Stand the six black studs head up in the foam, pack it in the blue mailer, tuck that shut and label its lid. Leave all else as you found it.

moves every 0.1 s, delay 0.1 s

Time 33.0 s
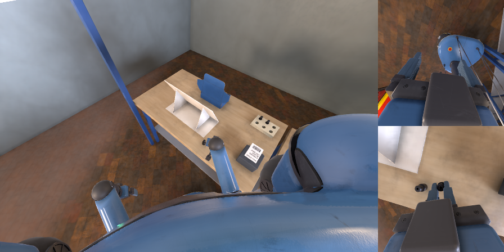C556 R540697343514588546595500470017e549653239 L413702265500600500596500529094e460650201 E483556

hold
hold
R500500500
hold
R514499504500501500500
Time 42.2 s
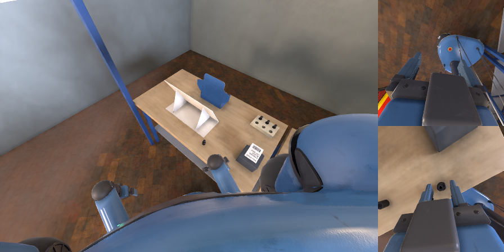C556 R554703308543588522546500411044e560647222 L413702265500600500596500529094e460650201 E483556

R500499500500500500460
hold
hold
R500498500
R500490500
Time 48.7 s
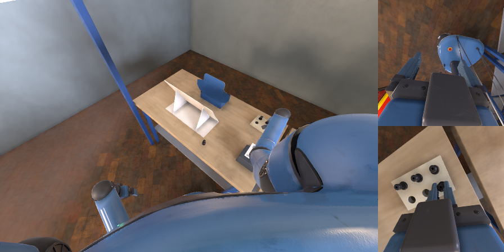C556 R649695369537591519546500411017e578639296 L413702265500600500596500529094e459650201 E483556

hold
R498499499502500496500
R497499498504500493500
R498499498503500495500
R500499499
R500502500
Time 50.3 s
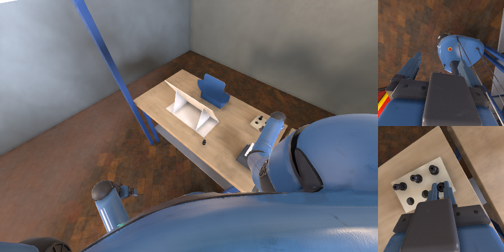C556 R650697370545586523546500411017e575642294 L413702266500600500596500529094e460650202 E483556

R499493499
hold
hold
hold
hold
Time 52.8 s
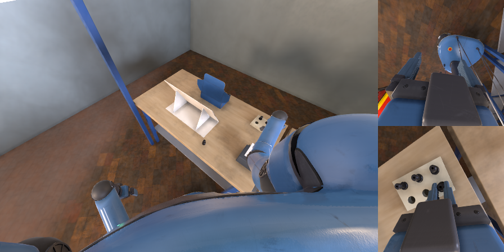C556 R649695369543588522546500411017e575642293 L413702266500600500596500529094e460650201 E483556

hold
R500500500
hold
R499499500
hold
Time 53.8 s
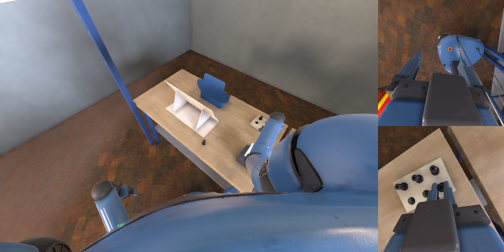C556 R649695369548584525546500411017e572644290 L413702265500600500596500529094e459650201 E483556

R499499499503500494500
R500499500
hold
hold
hold
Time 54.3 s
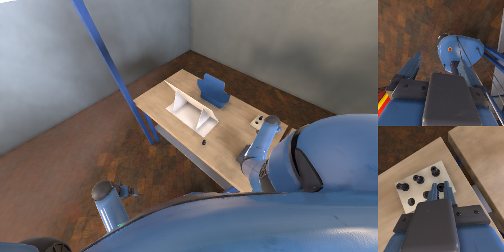C556 R648695369556577529546500411017e568646287 L413702265500600500596500529094e459650201 E483556

hold
R499498499
hold
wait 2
R500500500
R501501500
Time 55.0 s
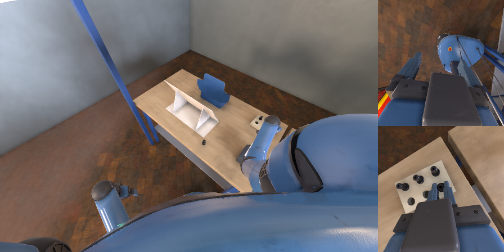C556 R648695369556577529546500411017e568647287 L413702265500600500596500529094e459650201 E483556

R501503500
R500505499
R500508499
R500509499
R499511499500500500500
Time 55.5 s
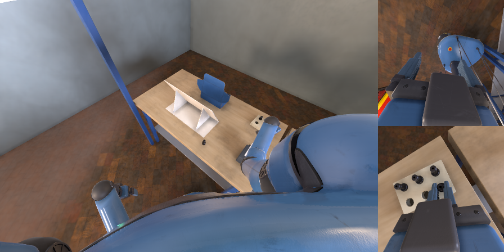C556 R649697369556577530546500411017e568646287 L413702265500600500596500529094e460650201 E483556

R499509499
R499505499
R499501499
hold
hold
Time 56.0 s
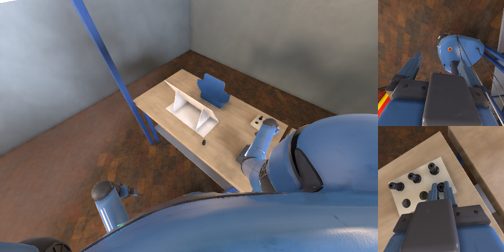C556 R649701369556577530546500411017e569646287 L413702265500600500596500529094e460650201 E483556

R499501499500500500517
hold
hold
hold
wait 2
R494490497
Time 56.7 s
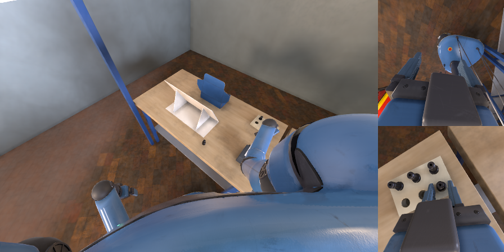C556 R648701369556577530546500411034e568647287 L413702265500600500596500529094e460650201 E483556

R483474491501500499500
R469471485502499499500
R458483480502498500500
R451494480502496500510
R447500484500492501500
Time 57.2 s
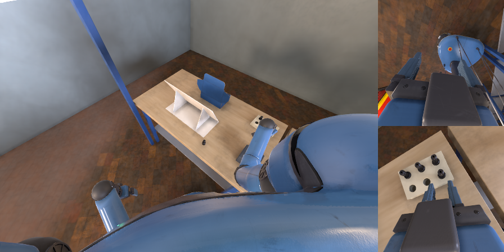C556 R636692363556576532548502412034e559652277 L413702265500600500596500529094e460650201 E483556

R445502490498489502500
R445503497498489502500
R444504503498489502500
R443504507497488503500
R443503506495488503500
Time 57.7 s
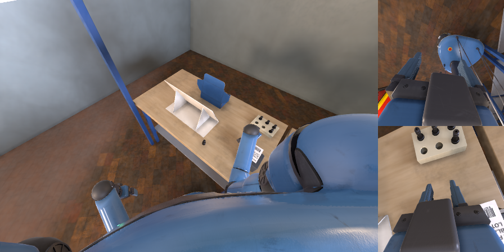C556 R606692359548578540563502422044e548655262 L413702265500600500596500529094e459650201 E483556

R443501503494488503500
R443500500494488504500
R442499496493488505500
R443498492492488505500
R443497489491488505500
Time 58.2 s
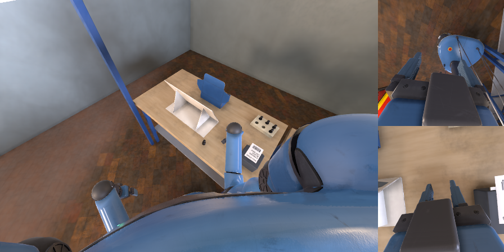C556 R574692360533585541578499438044e546655257 L413702265500600500596500529094e460650201 E483556

R443496488491489505500
R443496488491489505500
R444496488491488506500
R443497488490488506500
R448500489491489505500
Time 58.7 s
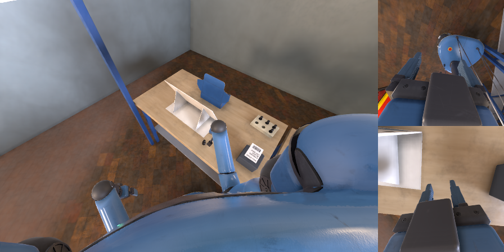C556 R543690353518593532590498457044e545655258 L413702265500600500596500529094e460650201 E483556

R457505491493491505500
R471506493496494504500
R487503497498497502500
hold
hold
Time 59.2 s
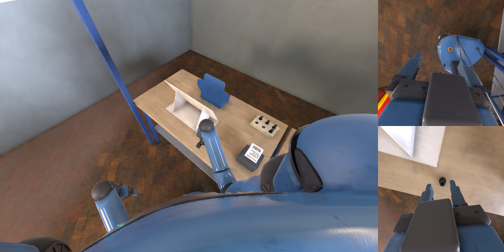C556 R524691349508597524595500470044e544655262 L413702265500600500596500529094e460650201 E483556

hold
hold
R501514499
R502527498
R502527498
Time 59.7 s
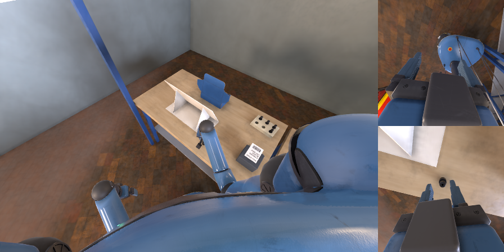C556 R525696349507597523595500470044e544655261 L413702265500600500596500529094e460650201 E483556

R501519500
R500511500
hold
hold
R500499500500500500460
R500499500500500500460
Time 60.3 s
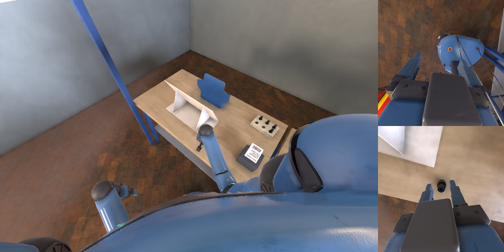C556 R525703349507597523595500470044e544655259 L413702265500600500596500529094e460650201 E483556

R500500500500500500460
R500500500
R500500500500500500469
hold
R500498500
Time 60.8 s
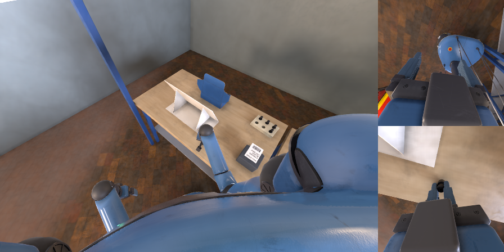C556 R525703349507597523595500470017e544655259 L413702265500600500596500529094e460650201 E483556

R500490500
R500480500
R500472500
R500470500
R500480500
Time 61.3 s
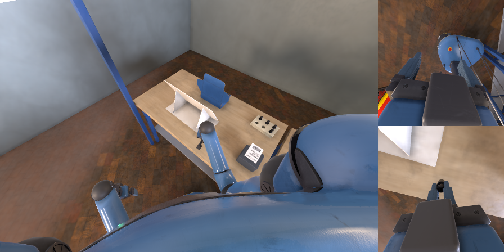C556 R525694349507597524595500470017e544655260 L413702265500600500596500529094e460650201 E483556

hold
hold
hold
R522499508
R543498517
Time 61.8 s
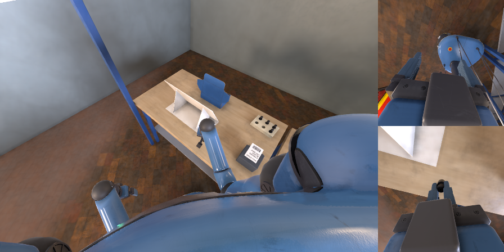C556 R526690349507597523595500470017e544655262 L413702265500600500596500529094e460650201 E483556

R550498520
R551497520
R551497520
R550498520
R550498519
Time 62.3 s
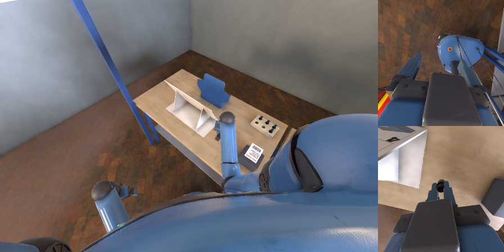C556 R553690360507597523595501470017e546654268 L413702265500600500596500529094e459650201 E483556

R550497519
R550497520
R551497520
R551497520
R550497520
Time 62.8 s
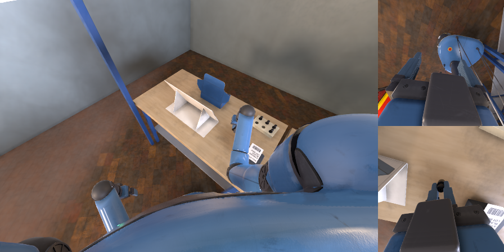C556 R581689370507597523595501470017e553651281 L413702265500600500596500529094e460650201 E483556

R550497519
R550497519
R550497519
R550498520
R550499520
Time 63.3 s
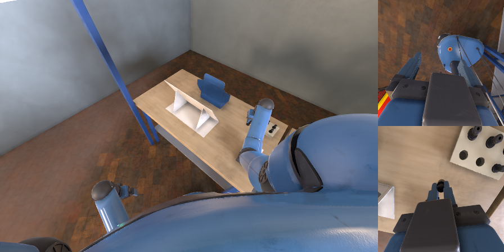C556 R609688381507597523595501470017e566643296 L413702265500600500596500529094e460650201 E483556

R547502519
R537508515
R524513510
R512509504
R503502501
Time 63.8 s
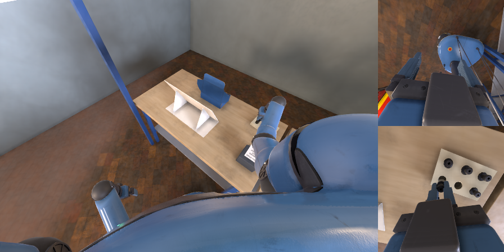C556 R629692389507597523595501470017e580630308 L413702265500600500596500529094e459650201 E483556

hold
hold
hold
hold
hold
R499500501
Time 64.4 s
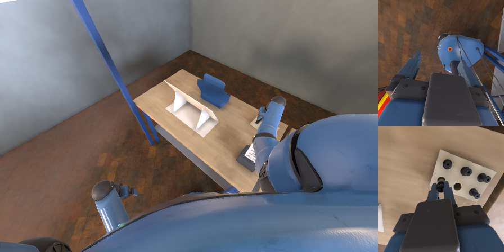C556 R629693389507597523595500470017e581629309 L413702265500600500596500529094e460650201 E483556

hold
R500499500
hold
hold
R500502500
R500506501
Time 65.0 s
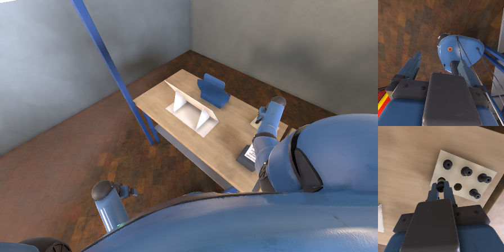C556 R629693389507597523595500470017e581629309 L413702265500600500596500529094e460650201 E483556

R500508501
R500508500
R500508500
R500509499
R500510499
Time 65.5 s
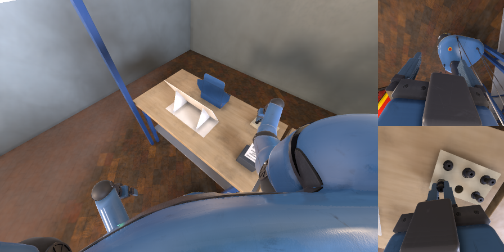C556 R630697390507597524595500470017e582628310 L413702265500600500596500529094e460650201 E483556

R500509499
hold
R499500499
hold
hold
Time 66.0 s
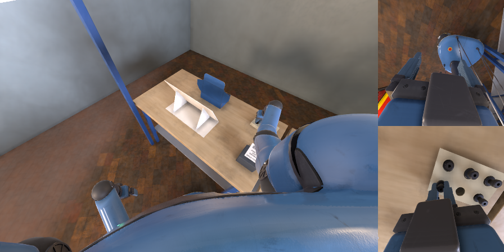C556 R629701389507597524595500470017e582627310 L413702265500600500596500529094e459650201 E483556

R500499500500500500517
hold
hold
hold
hold
R500500499
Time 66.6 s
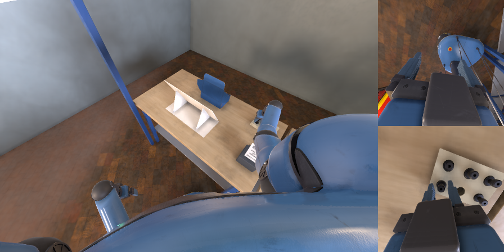C556 R629701390507597524595500470034e582627311 L413702265500600500596500529094e460650201 E483556

R496492497 L504493505503499501500
R489476491 L511481516508498503500
R482467485 L517472523512497504500
R473470477 L519467526514496504500
R465476470 L519468525514496504500
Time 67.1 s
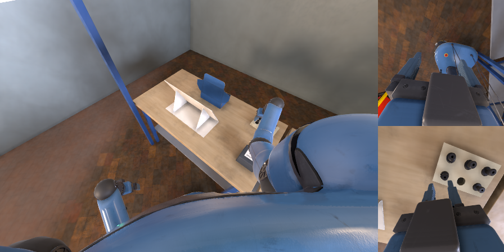C556 R624690385508597524595500470034e577634305 L418693273495599513595501532094e458649196 E483556

R460481467 L512481516509498503500
R458485467
R458488467
R458490467
R458492466
